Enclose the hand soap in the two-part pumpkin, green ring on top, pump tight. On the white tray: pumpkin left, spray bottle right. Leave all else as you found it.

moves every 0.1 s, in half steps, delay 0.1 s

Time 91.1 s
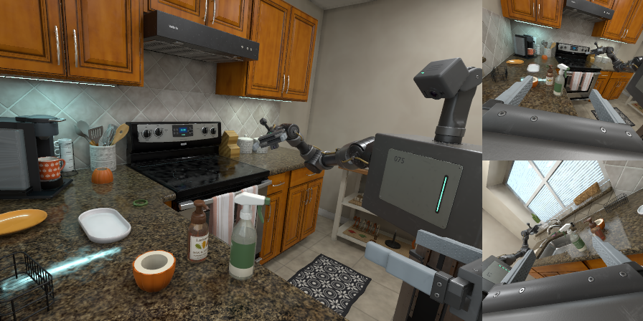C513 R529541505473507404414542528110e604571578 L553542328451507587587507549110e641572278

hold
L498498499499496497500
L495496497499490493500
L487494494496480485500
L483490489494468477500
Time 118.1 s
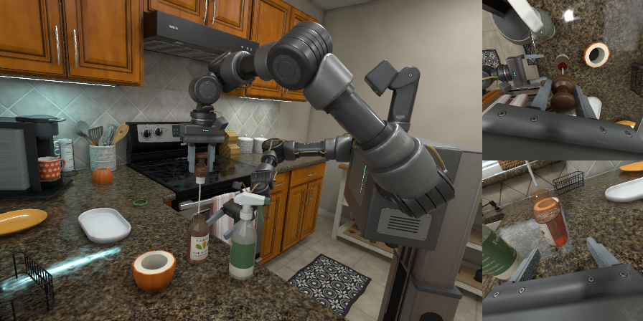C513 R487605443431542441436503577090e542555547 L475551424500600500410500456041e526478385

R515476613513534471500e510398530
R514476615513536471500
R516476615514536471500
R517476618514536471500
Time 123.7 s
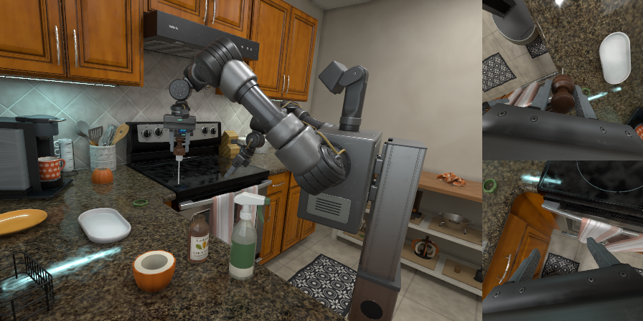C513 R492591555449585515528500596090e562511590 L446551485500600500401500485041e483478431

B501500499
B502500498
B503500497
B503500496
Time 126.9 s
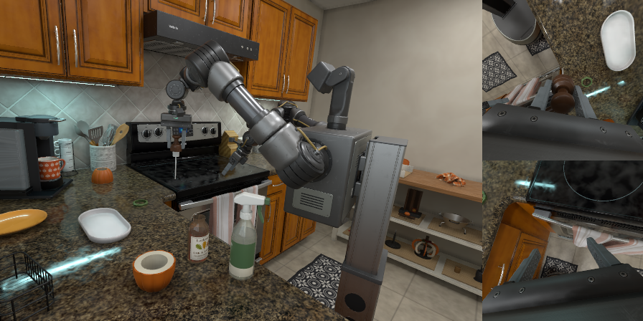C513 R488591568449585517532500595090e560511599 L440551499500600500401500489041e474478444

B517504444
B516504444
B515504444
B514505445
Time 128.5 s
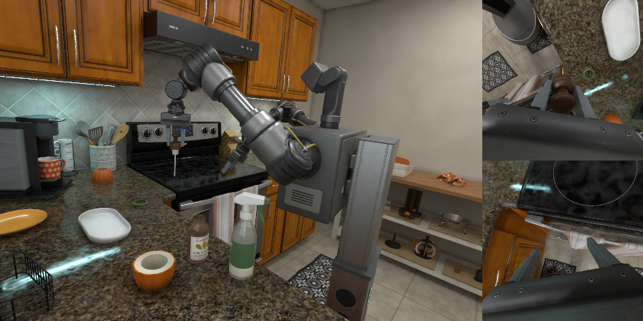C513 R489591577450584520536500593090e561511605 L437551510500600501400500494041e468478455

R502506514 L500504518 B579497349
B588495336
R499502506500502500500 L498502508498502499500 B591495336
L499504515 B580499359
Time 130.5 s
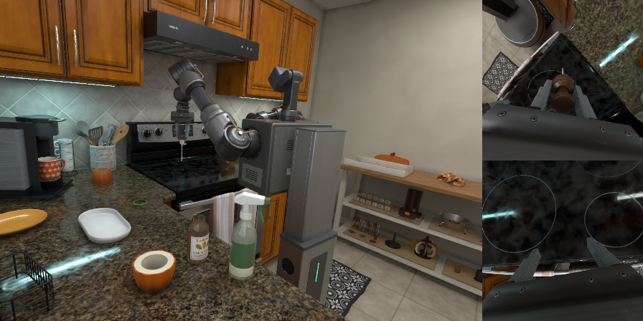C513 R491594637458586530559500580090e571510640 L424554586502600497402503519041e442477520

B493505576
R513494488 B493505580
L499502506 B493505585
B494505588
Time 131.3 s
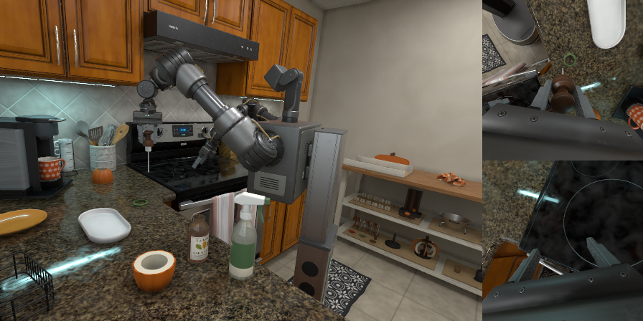C513 R443593590448585510519500598090e512511630 L405553516501600499403500475041e448477465

B493505596
B494505598
B495505596
B496505596
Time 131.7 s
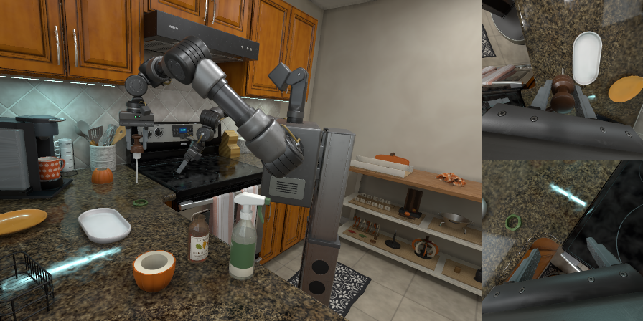C513 R429591556447584497493500600090e483510612 L410551474499600500412499452041e462477436

B496505593
B496505591
B496505588
B496505586
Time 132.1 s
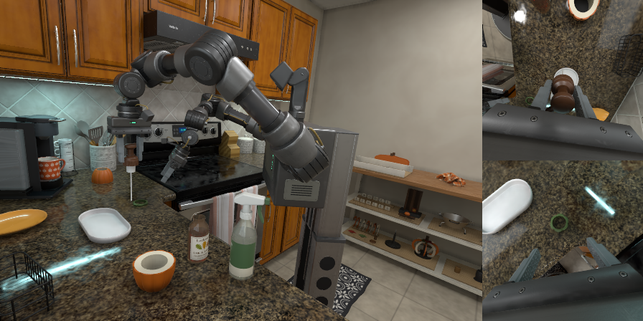C513 R419591519449585483468500595090e458510587 L422551435500600500428500431041e483477413

B495505581
B495505577
B495505574
R504498502 B495505569
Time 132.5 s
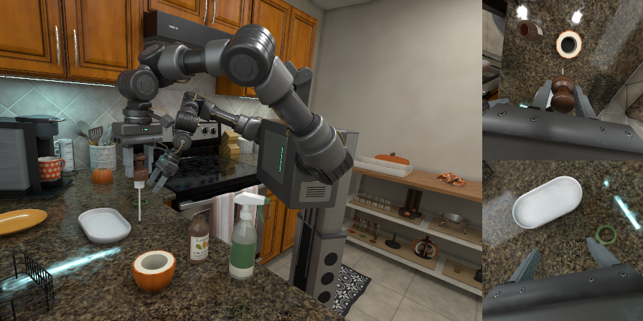C513 R419592486455585472448500585090e441510561 L441552405500600500445500417041e505477396

B495505563
R498500504 B494505558
B494506551
L498498504 B494506546
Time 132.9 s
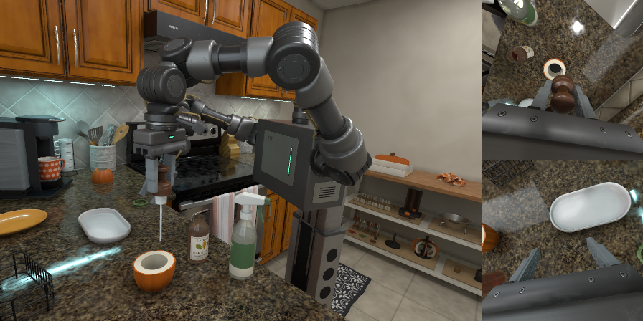C513 R425591460460585465433500574090e433510538 L461551384500600500461500408041e525477387

B495506541
R501500503 B496506535
B496506528
L499500502 B496506519
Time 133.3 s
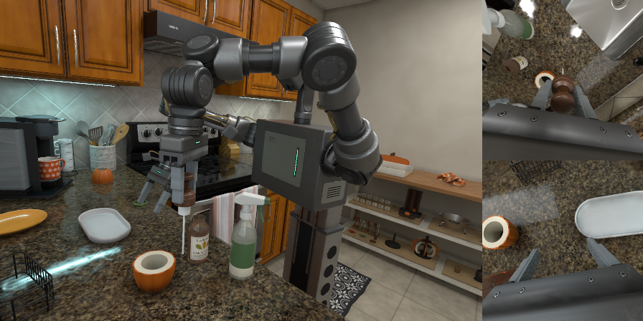C513 R431591443465585460424500565090e429510520 L477551372500600500473500404041e542477383

L498500504 B497506512
R499498506 L497498505 B498506508
hold
hold
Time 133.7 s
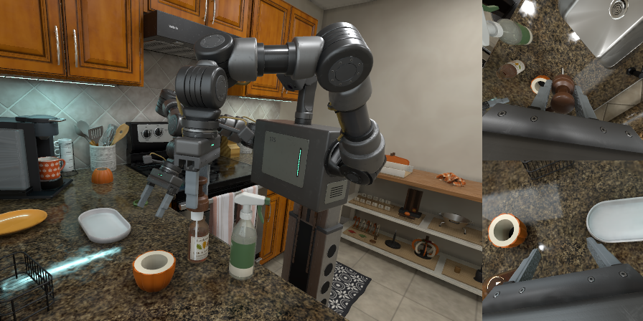C513 R434591439466585458422500562090e429510516 L481551369500600500476500403041e545477383

hold
R500500500
hold
hold
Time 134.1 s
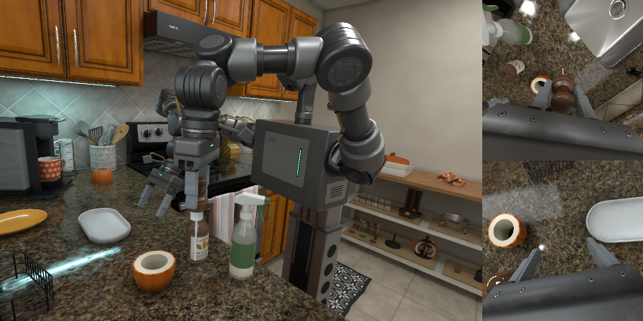C513 R433591439466585458422500563090e429510517 L481551369500600500476500403041e544477383

hold
R488500514500504500520 B500500500
R475502532500508500500
R454502560499514502500
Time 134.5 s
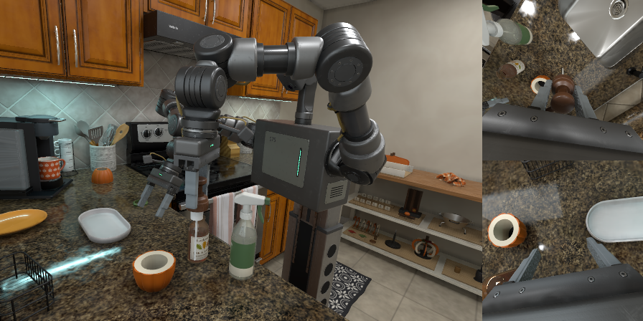C513 R432591440466585459423500564096e428511520 L481551369500600500476500403041e544477383

R439504581498518504500
R429504596498520504500
R425506599499522502500e490508596
R425506599499524502500
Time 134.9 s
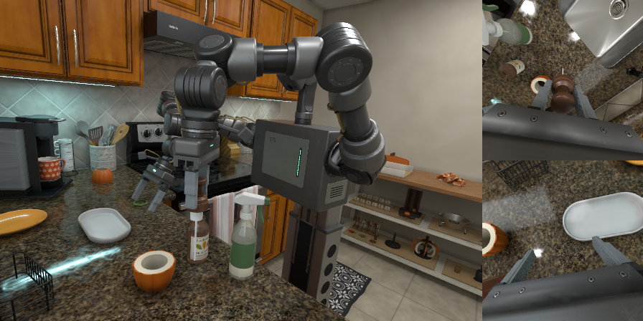C513 R420592457459583463431499573110e425513537 L481551370500600500476500403041e544477383

R424504598500524504500
R426504597500522504500
R425506599501522503500
R425506599499524502500e510518586
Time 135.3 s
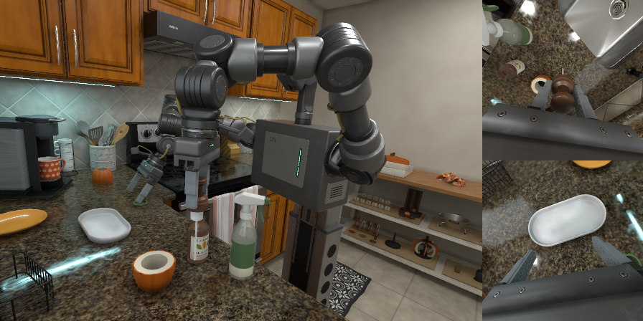C513 R404593476452582469444498583110e425517556 L481551369500600500476500403041e545477383

R425506599498524504500e515518586
R426504597498522504500e518520581
R427504600500522504500e520520575
R425502599498524504500
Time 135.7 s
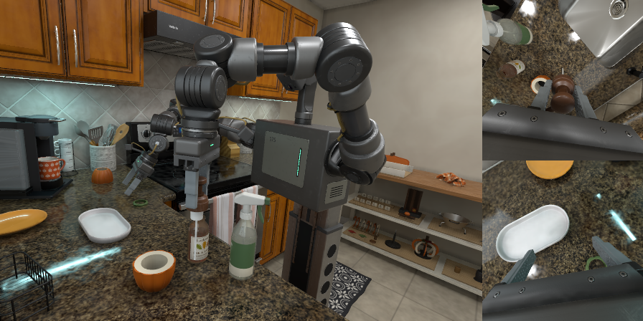C513 R389595496447581477458498591110e428521572 L481551370500600500476500403041e545477383

R425504599498524504500
R425506599499522502500
R428506598501522503500
R428504598500524504500
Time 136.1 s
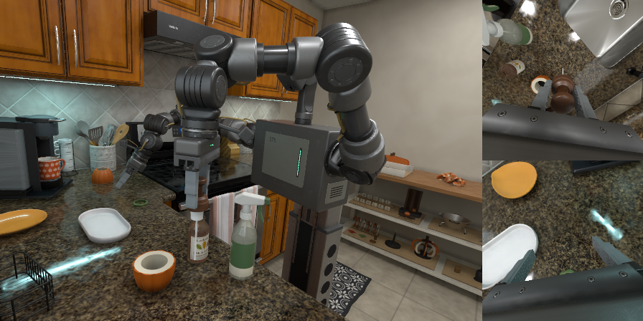C513 R376595514443580484471499596110e432525582 L481551370500600500476500403041e545477383

R428502598500524504500e517512533
R428504598498522504500e513510527
R426504597498522504500e509508518
R427504600498524504500
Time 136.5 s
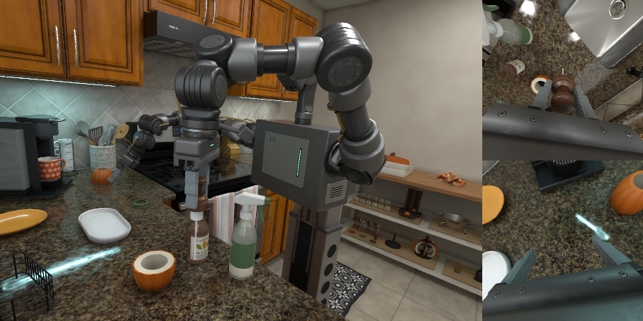C513 R361596534439579493487499599110e435528589 L481551370500600500476500403041e544477383

R427502600500524504500
R428504598500522504500
R430504595500522504500
R439502581498520504500
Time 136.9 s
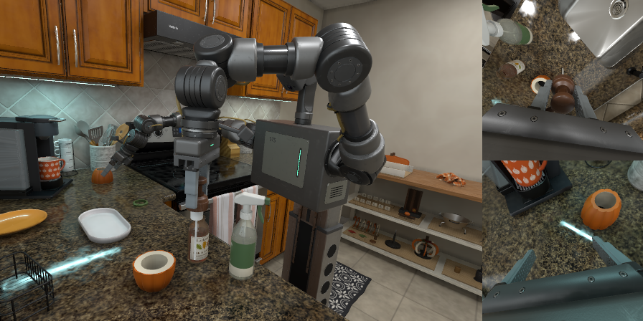C513 R344598556437578503504499600110e435531590 L481551370500600500476500403041e544477383

R451502565499516502500
R469500540501510503500
R482500522
R494498508
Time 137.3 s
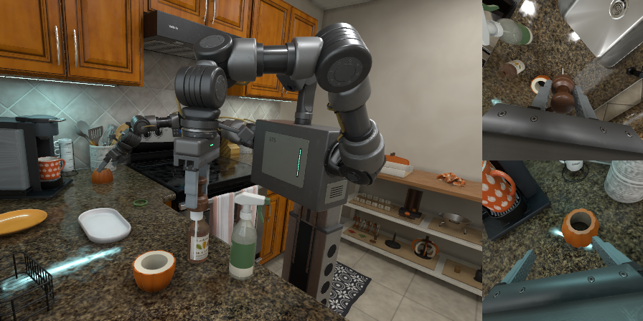C513 R335598568437577509514500599110e434531587 L481551370500600500476500403041e545477383

hold
R500500500
hold
hold
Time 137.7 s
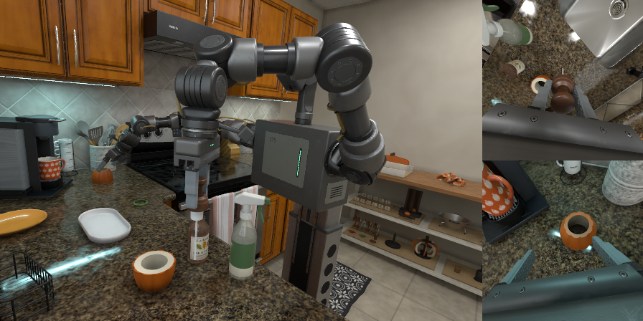C513 R334598569436577509514500599110e433532587 L481551370500600500476500403041e544477383

R493500514500504500500
R485500530500506500500
R477500546500506500500
R472500551500506500500e489502481
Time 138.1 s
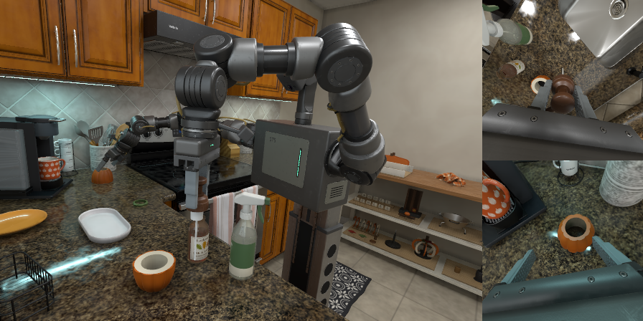C513 R333598572437577511517500599110e433532586 L481551370500600500476500403041e544477383

R476500544500506500500e492498480
R486500527
R495500511499502502500
hold
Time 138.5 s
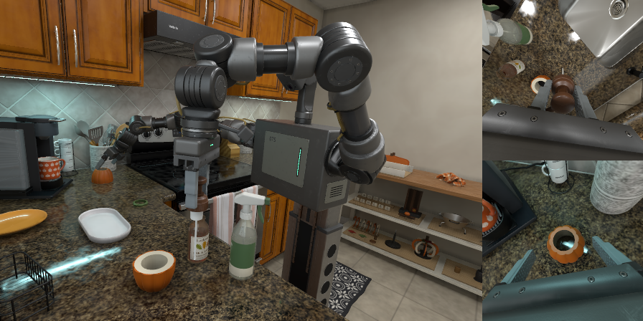C513 R328599580437577513520500598110e431532583 L481551370500600500476500403041e544477383

hold
hold
hold
R493514501
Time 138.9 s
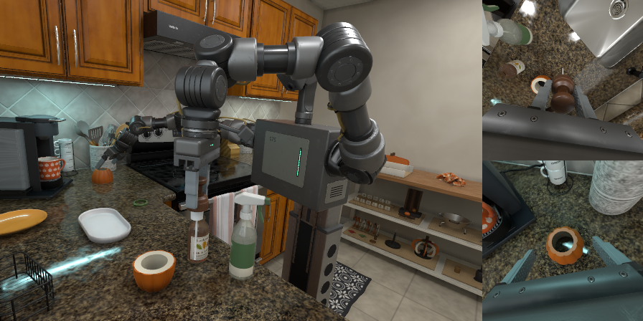C513 R328599581437576513520500598110e431532583 L481551370500600500476500403041e544477383

R487530503
R478552504
R470564505
R470568507
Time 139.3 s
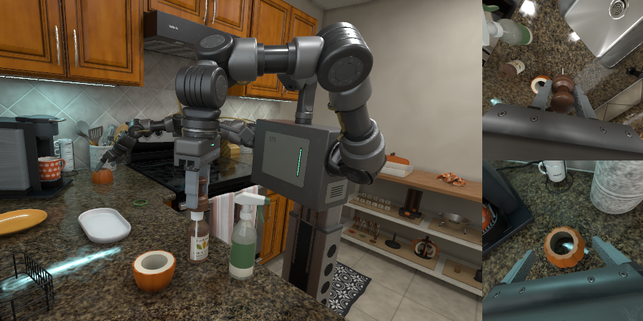C513 R325604581437576513520500598110e429536579 L481551370500600500476500403041e545477383

R472560506
R482542504
R490524502
hold
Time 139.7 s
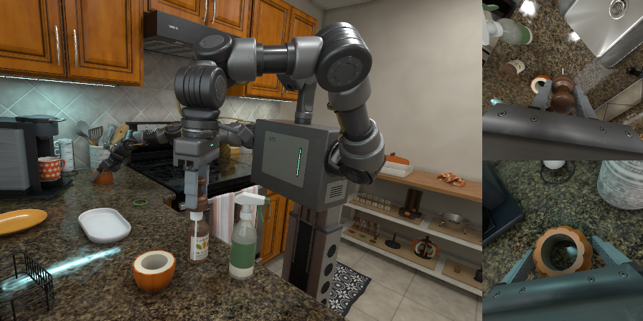C513 R320616582437577513520500598110e425549565 L481551370500600500476500403041e545477383

hold
hold
R500500500501500498470
hold
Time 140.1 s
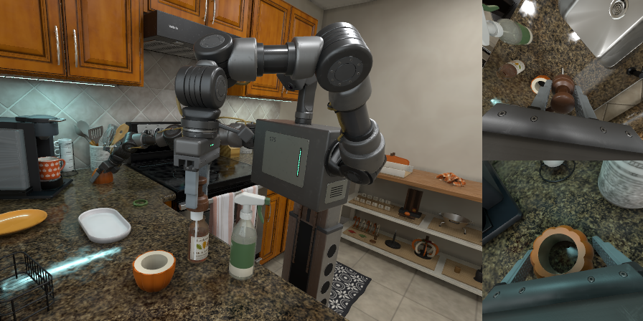C513 R319617582437576513520500598110e424551562 L481551370500600500476500403041e544477383

hold
R500500500
hold
hold
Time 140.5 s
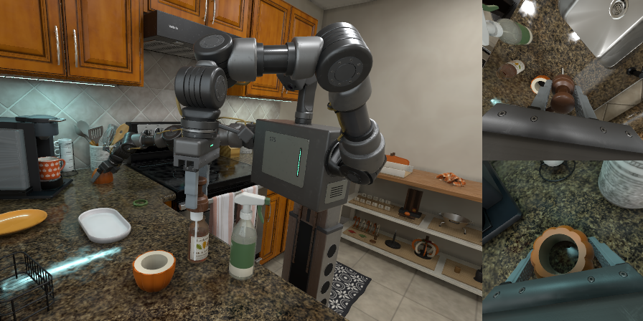C513 R319617582437577513520500598098e424552560 L481551369500600500476500403041e544477383

hold
R500484500
R504466497
R513440487499496502500
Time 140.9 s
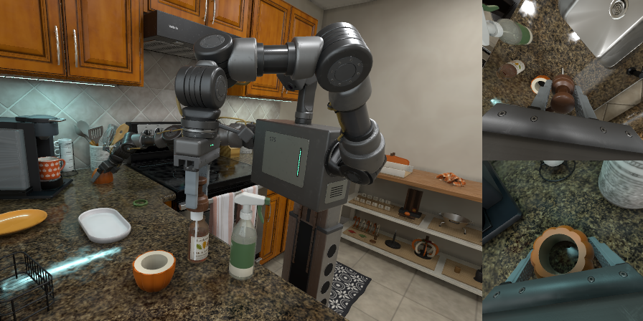C513 R319617582437577513520500598098e424552560 L481551370500600500476500403041e544477383

R528420471499492502500
R547414452500486500500
R560422434500482500500
R566430426498478499500
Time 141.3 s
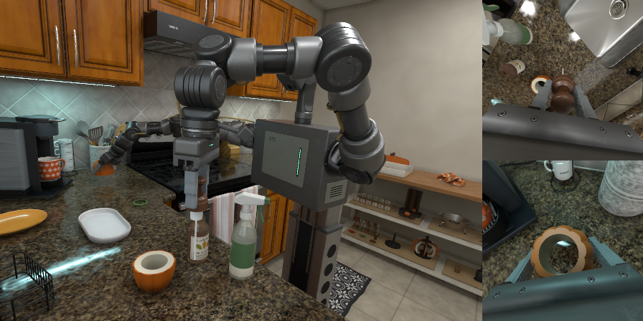C513 R324603577436576510516500599098e428536578 L481551370500600500476500403041e544477383

R567434424498478499500
R567434424499478497500
R567436424501480498500
R568436422501480498500
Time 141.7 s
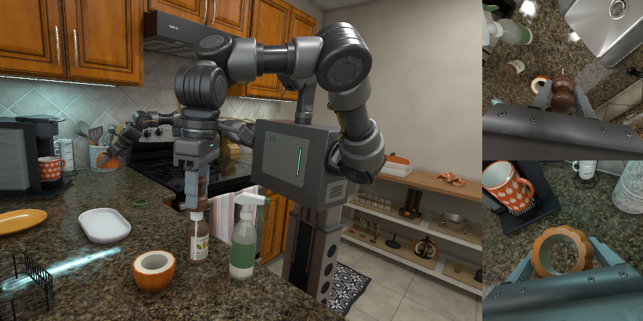C513 R338589562435576500501500600098e436530591 L481551370500600500476500403041e544477383

R569440421498478499500
R571446417498478499500
R573454413499478497500e504478500
R573462409501478498500e498472490
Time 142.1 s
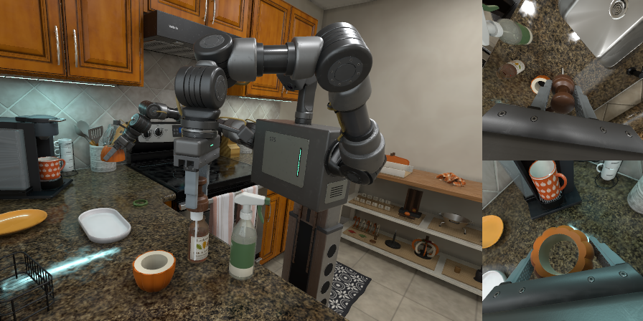C513 R352577547436576491486500599098e439527596 L481551370500600500476500403041e544477383

R573472405501478498500e496474487
R575484401499478497500e490480479
R573492400499478497500e487480473
R574498398499478497500e483480467
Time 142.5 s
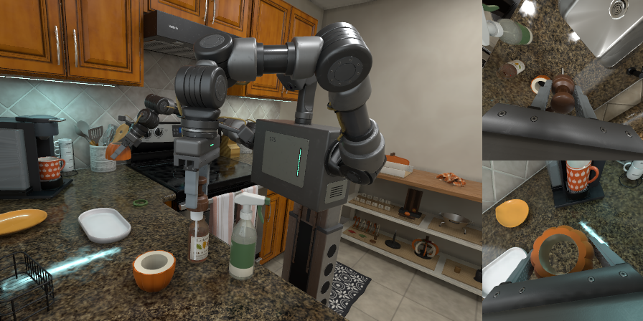C513 R366571529438576482471499596098e439522594 L481551370500600500476500403041e544477383

R574500398499478497500e481478461
R574502398499478497500e480478456
R574502398501478498500e479472449
R573500400500478500500
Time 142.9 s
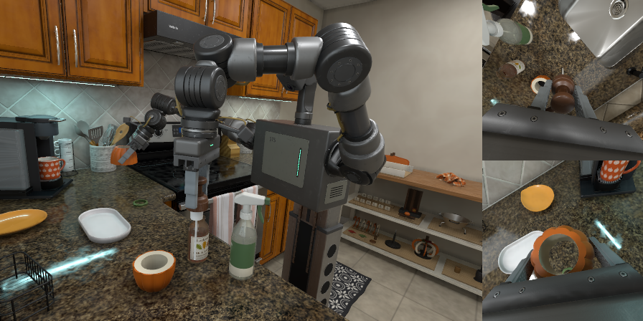C513 R381570509442577472457500590098e435518586 L481551370500600500476500403041e544477383

R572500402500478500500
R575500401498478499500
R574500403501480498500
R574500403501480498500e484468420
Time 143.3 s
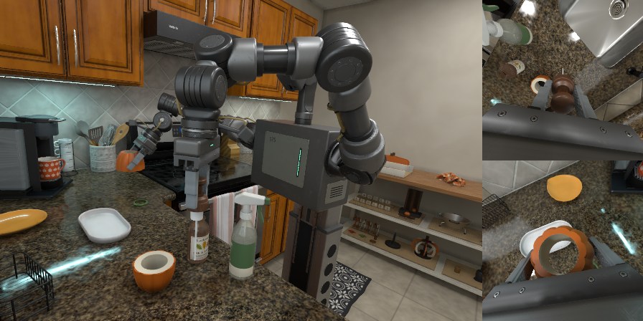C513 R396571489446576464444500583098e431513574 L481551370500600500476500403041e544477383

R572498402500478500500e489468416
R574498403500478500500e491472415
R575500404498478499500e493478411
R580504408498478499500
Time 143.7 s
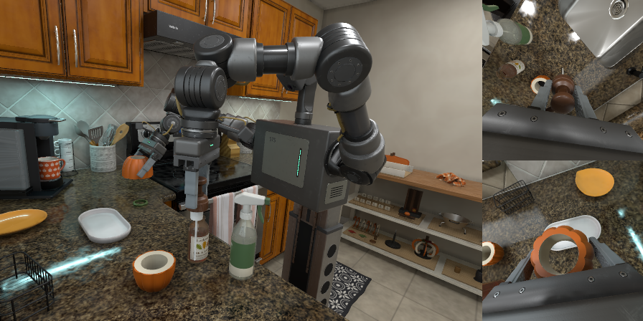C513 R411570469452577457433499574098e428507556 L481551369500600500476500403041e544477383

R583504412500478500500
R584506417500478500500
R590508420500478500500
R594512424500478500500e516486407
